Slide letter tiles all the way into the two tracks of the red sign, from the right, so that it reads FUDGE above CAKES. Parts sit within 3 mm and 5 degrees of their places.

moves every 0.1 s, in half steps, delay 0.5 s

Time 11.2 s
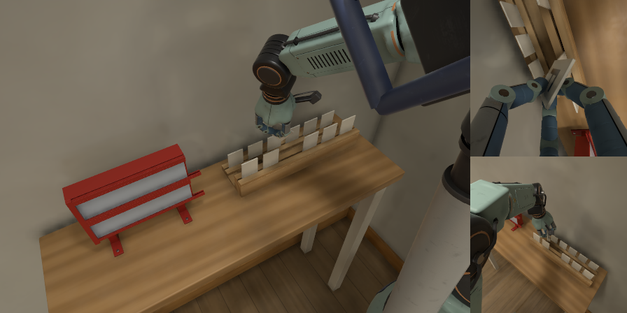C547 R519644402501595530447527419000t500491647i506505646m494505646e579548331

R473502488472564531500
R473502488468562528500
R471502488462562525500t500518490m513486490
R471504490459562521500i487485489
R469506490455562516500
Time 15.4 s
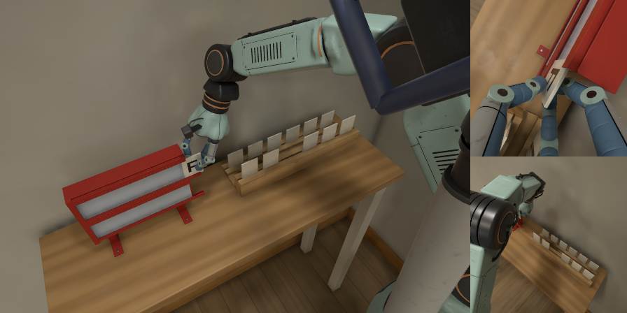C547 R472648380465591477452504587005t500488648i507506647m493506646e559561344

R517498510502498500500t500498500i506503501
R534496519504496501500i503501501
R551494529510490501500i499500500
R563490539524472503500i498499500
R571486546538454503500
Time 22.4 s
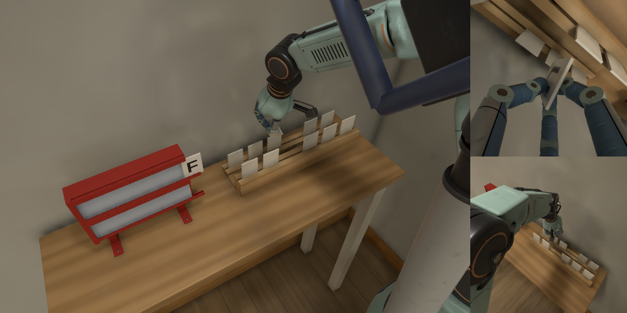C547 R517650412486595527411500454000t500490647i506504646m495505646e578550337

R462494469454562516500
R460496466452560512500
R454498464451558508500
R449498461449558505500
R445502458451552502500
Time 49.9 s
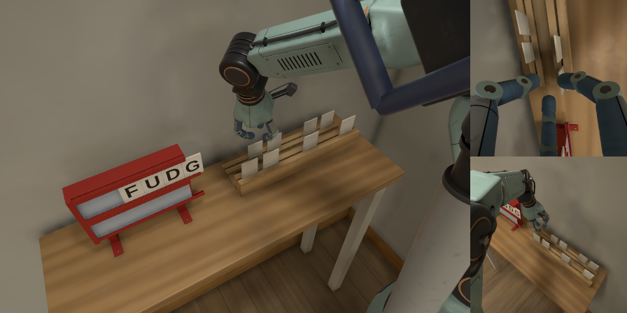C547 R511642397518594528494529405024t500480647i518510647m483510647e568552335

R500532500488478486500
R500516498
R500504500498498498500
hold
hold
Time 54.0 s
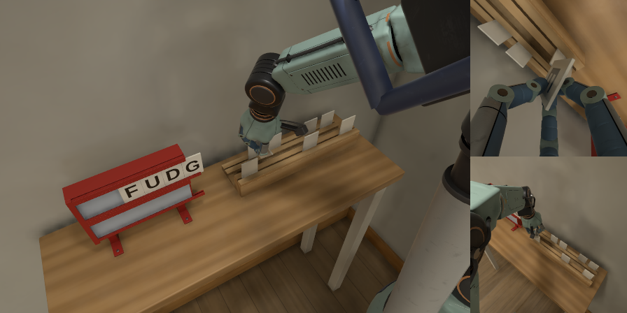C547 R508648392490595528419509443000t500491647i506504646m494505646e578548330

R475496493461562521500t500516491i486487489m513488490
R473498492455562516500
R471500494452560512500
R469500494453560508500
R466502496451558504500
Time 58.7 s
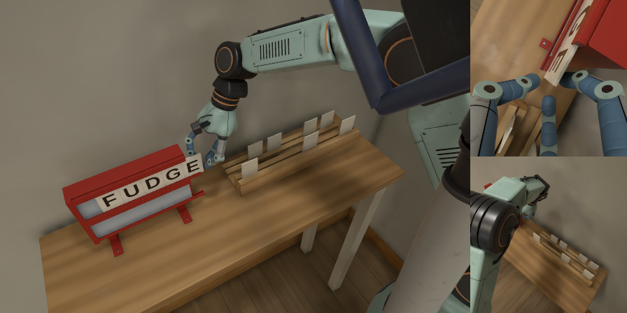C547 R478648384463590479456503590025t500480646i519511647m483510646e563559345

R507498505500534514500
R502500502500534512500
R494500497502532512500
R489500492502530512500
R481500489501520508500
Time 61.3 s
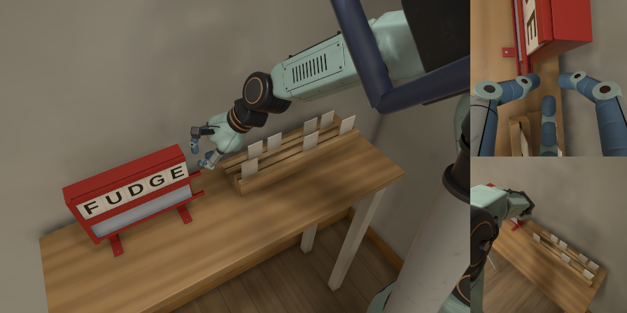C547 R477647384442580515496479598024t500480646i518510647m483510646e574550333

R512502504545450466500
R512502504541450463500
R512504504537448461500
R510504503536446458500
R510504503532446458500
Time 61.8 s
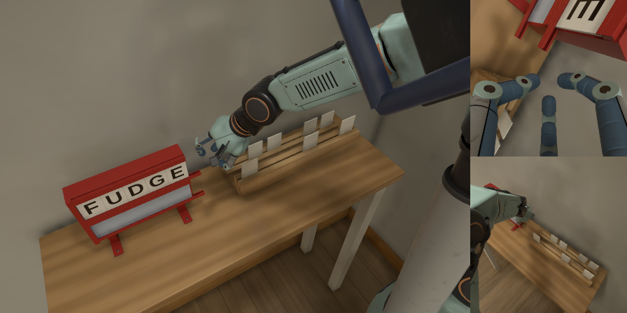C547 R481647386452582530447446565024t500480646i518510647m483510646e574549330

R510504503530448458500
R508504501526448455500
R508506501520446452500
R508506501516444452500
R508506501512444451500
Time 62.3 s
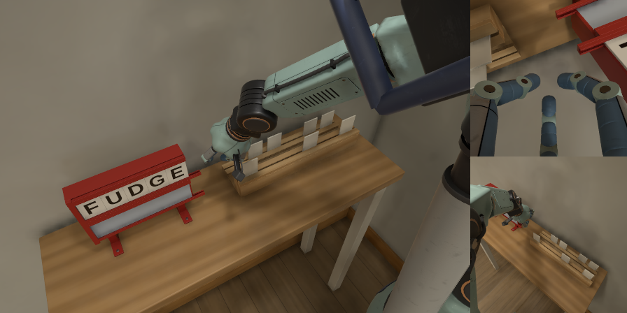C547 R484648387465585539410458510024t500480646i518510647m483510646e572549329

R508504501509444451500
R508506501505444450500
R508508501501444450500
R508508501496444451500
R508506501492444451500
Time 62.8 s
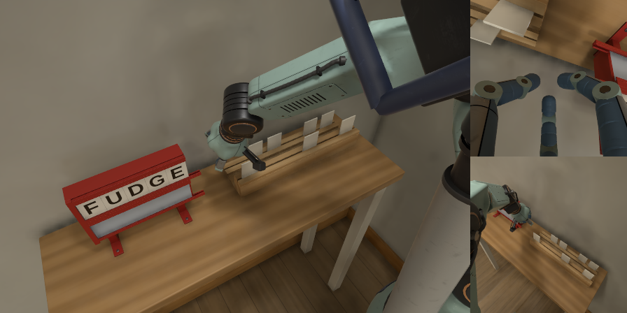C547 R487649388481588543410502457024t500480646i518510647m483510646e567551330

R508508501488444450500
R508510501484444454500
R508510501480444455500
R510510503476444454500
R512512504474446456500
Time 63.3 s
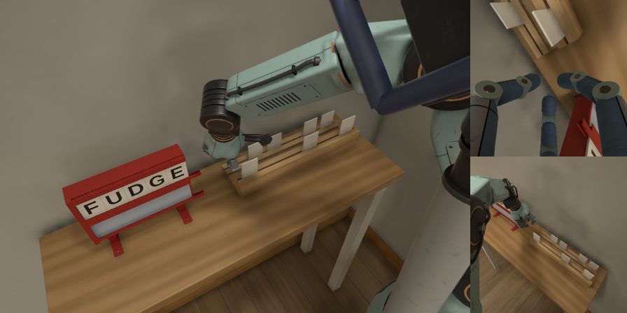C547 R490651388502592539453535419024t500480646i518510647m483510646e559555333

R512512504471450462500
R512512502472456468500
R512510502479466477500
R510508501488480486500
R506504503495492493500
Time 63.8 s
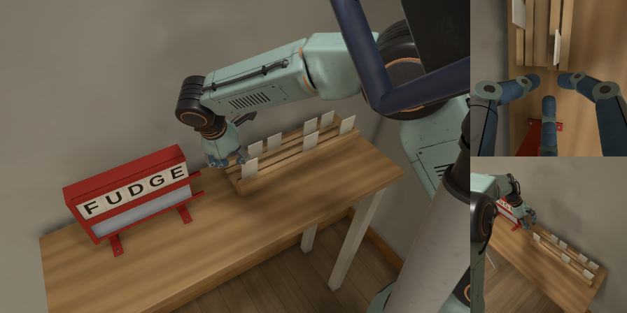C547 R493653388525592529514526404024t500480646i518510647m483510646e550563337

hold
R500500500
hold
R500502500
R504518503500498500500
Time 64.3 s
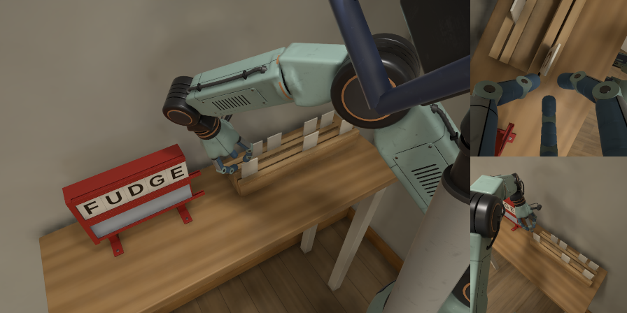C547 R497656389538590521546501411024t500480646i518510647m483510646e545568340

R507534505
R513546508
R515550508t500504500i495497500m503498500
R515548508
R513538508t500505500m503498500
R507526507t500505500i495497499m504498500
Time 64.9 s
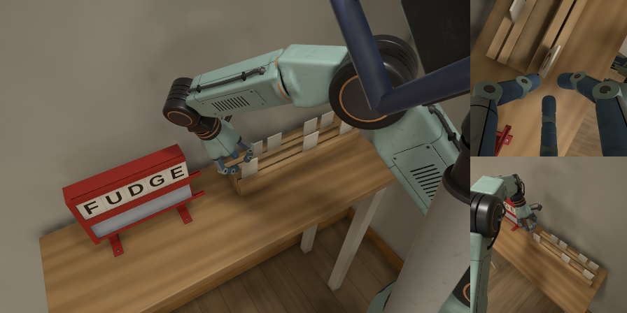C547 R497659389539590521547500412024t500480646i518510647m483510646e545569341

R503516506t500504500i495497499m504498500
Rt500505500i496497500m504498500
R502502500t500505500i496498500m504497500
Rt500499500i501500500m504497500
R500500500m504497500
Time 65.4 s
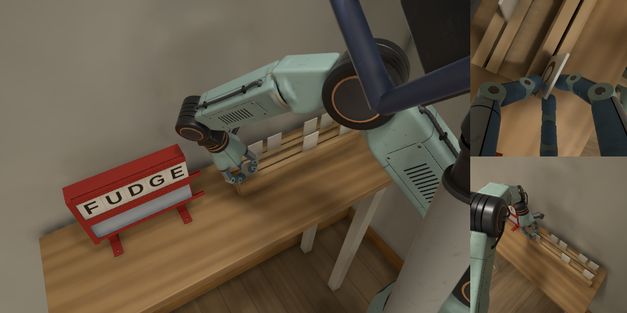C547 R501670391539590521547500412015t500485646i513507647m486508646e544571343

Rt500505497i495496497m504497497
Rt500513494i487492493m509494493
R500498500t500518491i482489488m514491489
R500482500i484489489m514490490
R500466500502504502500m514490490
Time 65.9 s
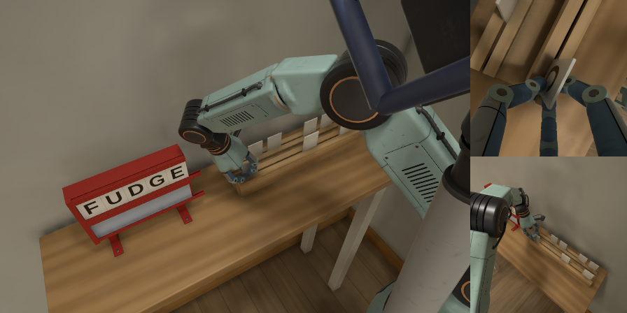C547 R501672392539590521547500412007t500488647i509506647m491506647e543571344

R498458498510518513500
R496456497519536525500i486488490m514489490
R494464497526550534500
R491480495525556540500
R489488494523560543500
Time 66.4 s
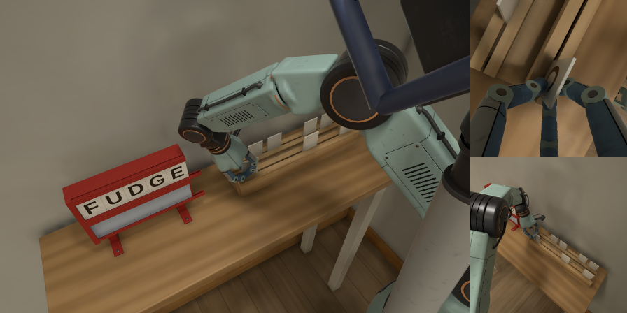C547 R501669392538590521547501412000t500491646i506505645m494505645e545570343

R489492494518562545500
R488494496514564546500t500515492i486487489m513489490
R488496496510564546500
R488498496504564545500
R488500496498566544500
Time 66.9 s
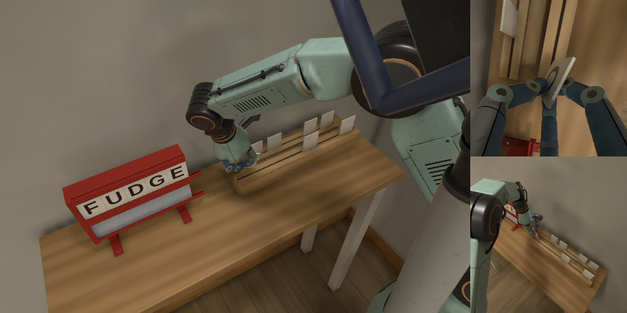C547 R499661391522594527505526404000t500491646i506505645m494505645e554560338

R488502496492566543500i487487489
R488502496487566541500
R490504499483566538500
R490504499477566535500i484490488m515491489
R490504497472564533500
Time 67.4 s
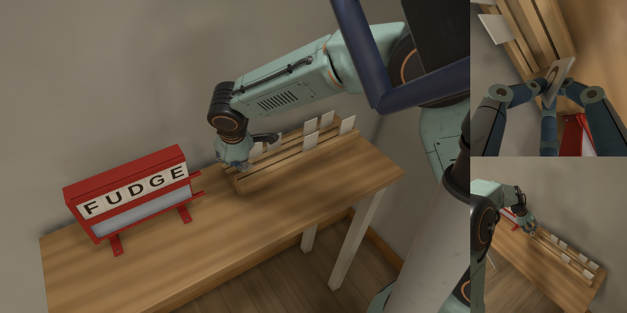C547 R495660390499595530440524423000t500490646i505504645m494504645e562555335

R490504499468564530500
R490506501464564526500
R490508501461562521500
R488510498455562516500
R488510498452562512500
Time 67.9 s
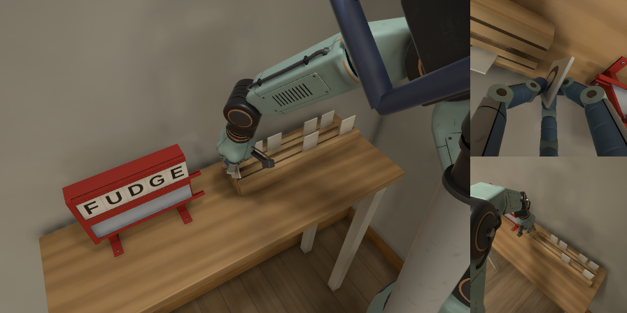C547 R492661389481596522404487473000t500490646i505505645m494505645e566554336

R488512498453560508500
R490514499451558504500
R490516499451554502500
R490516499458548498500
R492516497468534496500
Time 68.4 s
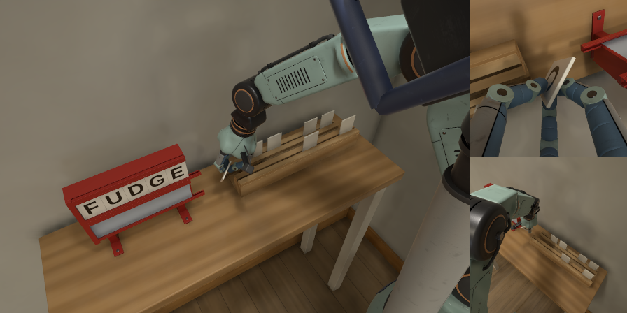C547 R488663388469595503413471540000t500491646i505505645m494505645e565557342

R494512497480522497500
hold
R500502500
R500502500500500500500
hold
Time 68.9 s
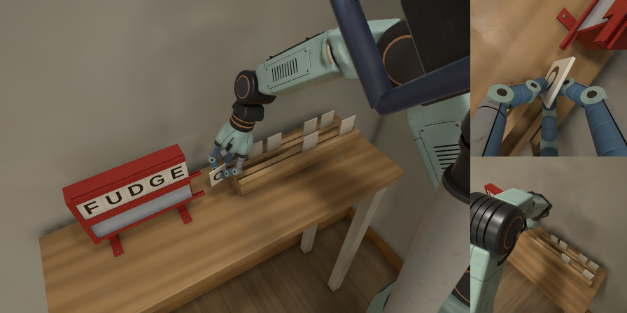C547 R485667387464591481446496584000t500491646i505505645m494505645e561563350

R498500498
R491500493496498503500
R483500490491498507500i485488488
R481502489
R479502489
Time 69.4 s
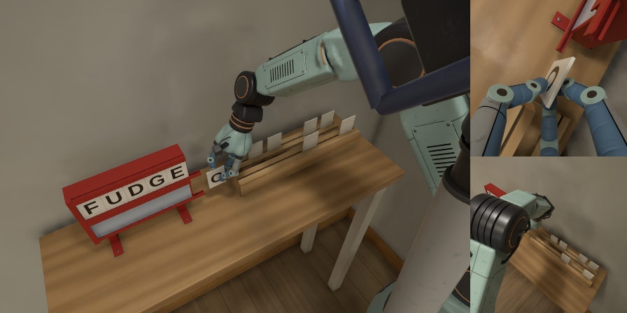C547 R485668387463590478452502588000t500491646i505505645m494505645e561564351

R478502487
R476504487
R474504486500500498500
R474504486
R476502487
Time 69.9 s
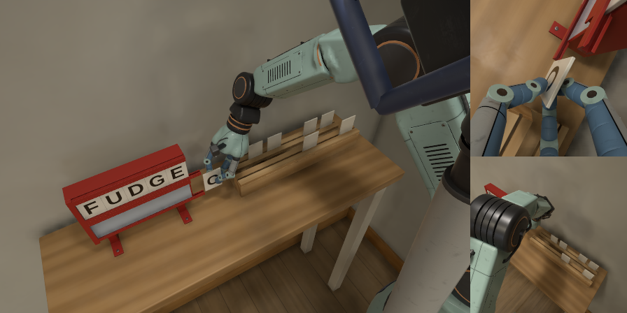C547 R481668384461588474451504587000t500491646i505505645m494505645e559565351

R479500489
R487502494i484489489
hold
hold
hold
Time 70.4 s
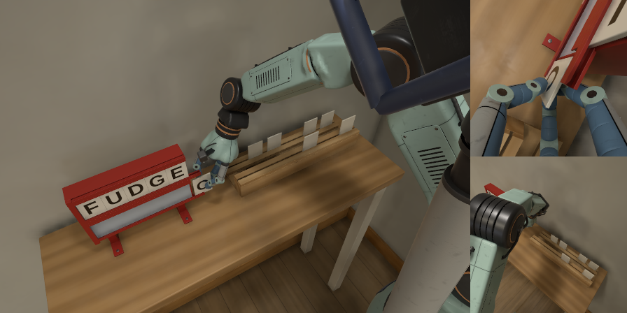C547 R475669381462589474451504587000t500491646i505505645m494505645e555567350

R500500498t500508496i492494495m508495495
Rt500499500i499500500m501500500
R500500500t500498500i502501500m498501500
Rt500496500i504502500m497502500
R500500500t500494500i506503500m495502500
Ri507502501m495502501
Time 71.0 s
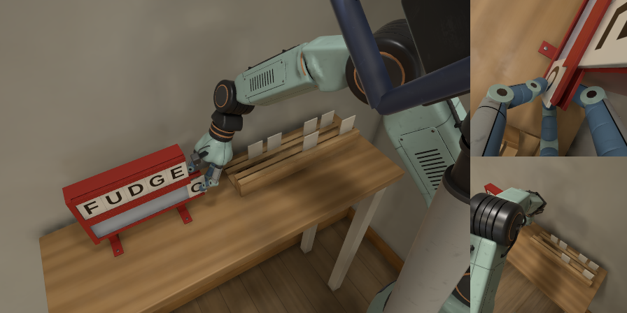C547 R472669380461588474451504587000t500491646i505505645m494505645e554567350

R502500502t500497500m495501501
R503500504t500496500i507502501m494502501
R509498507t500497500i507503501
R517498512i506503500
R534496521504498501500i503501500
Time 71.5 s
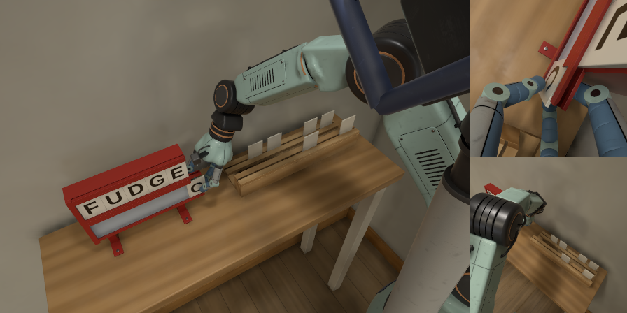C547 R472669380461589474451504587011t500485647i510508646m490507646e554567350

R551492527508492501500i500499500
R570480535520480503500i499499500
R581472541532466504500
R584464539542456504500
R578462536546450500500
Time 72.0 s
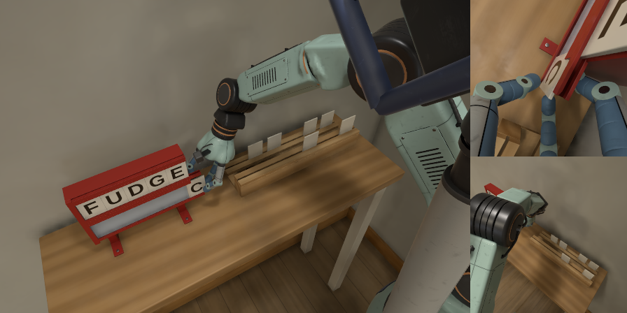C547 R475669382461589474451504587024t500480647i518511647m483510647e556566351

R572460534549444496500
R565464531549442494500
R561466528548440490500
R557468526544440486500
R555468525541442481500
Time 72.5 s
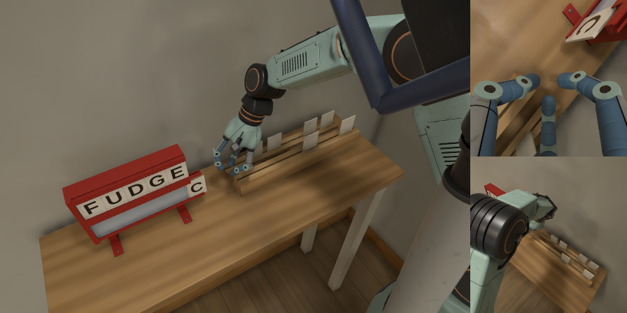C547 R495662392464592488429481568024t500480647i518510647m483510647e570556345

R553470525539440477500
R553472523534440474500
R553474525530438472500
R551474525526438469500
R551476525523438465500
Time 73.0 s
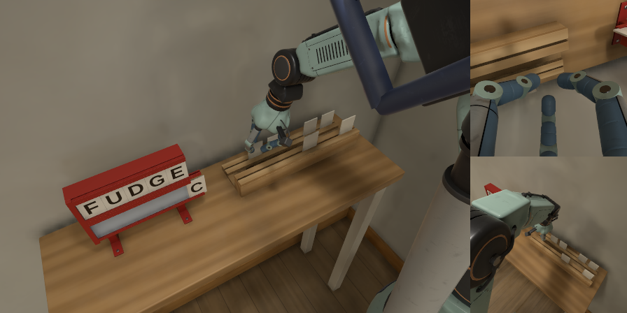C547 R512652400472595510405471509024t500480647i518510647m483510647e580549336

R553476527517438462500
R555478527513438459500
R555480527507438459500
R557484528502440458500
R559488530498440457500
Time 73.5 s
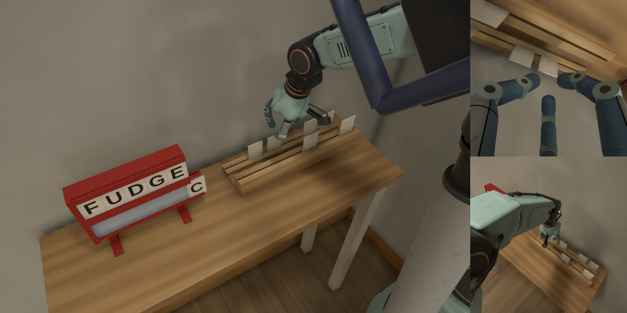C547 R527645407485596525414500449024t500480647i518510647m483510647e586546331

R561494530494440457500
R566500533488440456500
R570510535484442455500
R572528538479442457500
R572546536477444459500
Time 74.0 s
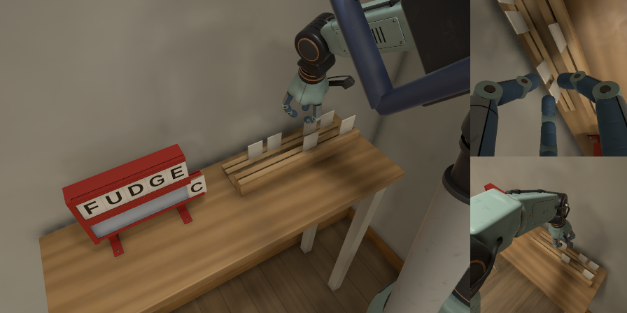C547 R543639415505596529461529412024t500480647i518510647m483510647e586546332

R561560530478454467500
R545566522483466476500
R528554514490480485500
R513534506495490491500
R506516501
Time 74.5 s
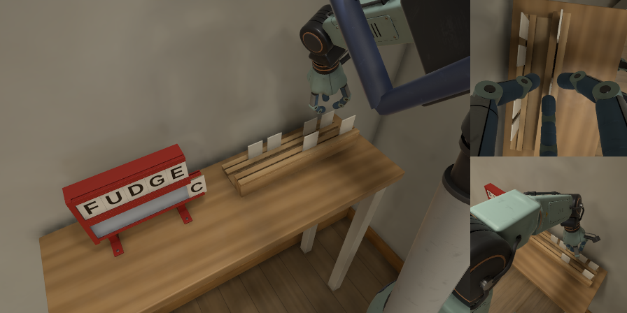C547 R562643424528593524524517404024t500480647i518510647m483510647e583550341

hold
hold
hold
R504516501
R510534503
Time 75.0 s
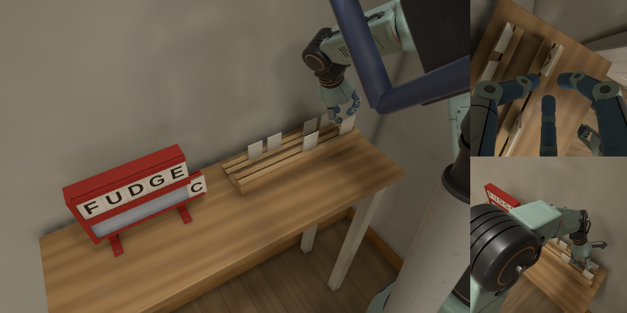C547 R572656428539590520547500411024t500480647i518510647m483510647e581555349

R515546506
R517552508t500505500i496498500m505497500
R515548508
R511538508t500505500i495498500m505497500
R507526507t500505500i495498500m505497500
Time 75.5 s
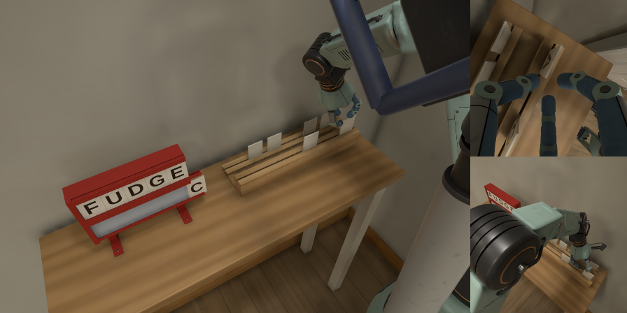C547 R573659428539590520546500411024t500480647i518510647m483510647e580556350

R505516505t500505500i495497500m505497500
Rt500505500i495497500m505497500
Rt500501500i495497500m501499500
R500500500i495497499m500500499
Rt500500499i494496499
